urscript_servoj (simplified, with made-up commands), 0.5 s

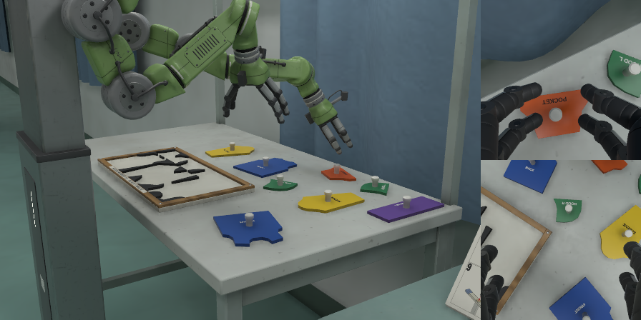R joints 3 -52 61 117 69 -139 113, 354 -148 242, 30 25 -92, 57 -82 -4, 126, tips 18 -74 147, 18 74 147, -18 74 147, -18 -74 147. L joints -25 27 31 26 18 -62 104, 685 -95 100, 46 -24 -86, -46 -89 0, 39, tips 18 28 146, 18 -28 146, -18 -28 146, -18 28 146. Torso joints 802. Base. Camera -343 -1272 491, 48 83 -27, 86 -51 -2
right: servoj([0.0579, -0.9078, 1.0657, 2.0433, 1.2111, -2.4244, 1.9697])
right: rq_move(0)
right: set_thumb([0.018, -0.074, 0.147])
right: set_index([0.018, 0.074, 0.147])
right: set_middle([-0.018, 0.074, 0.147])
right: set_ring([-0.018, -0.074, 0.147])
left: servoj([-0.4437, 0.4796, 0.5465, 0.4458, 0.3158, -1.0862, 1.8158])
left: rq_move(175)
left: set_thumb([0.018, 0.028, 0.146])
left: set_index([0.018, -0.028, 0.146])
left: set_middle([-0.018, -0.028, 0.146])
left: set_ring([-0.018, 0.028, 0.146])
set_torso([0.802])
set_base([0.000, 0.000, 0.0000])

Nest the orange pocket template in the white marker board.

right: servoj([0.0580, -0.9055, 1.0674, 2.0388, 1.2122, -2.4254, 1.9705])
left: servoj([-0.4347, 0.5672, 0.4204, 0.3961, 0.2933, -0.9790, 1.7630])
left: rq_move(194)
left: set_thumb([0.018, 0.023, 0.146])
left: set_index([0.018, -0.023, 0.146])
left: set_middle([-0.018, -0.023, 0.146])
left: set_ring([-0.018, 0.023, 0.146])
set_base([0.000, 0.000, -0.0001])
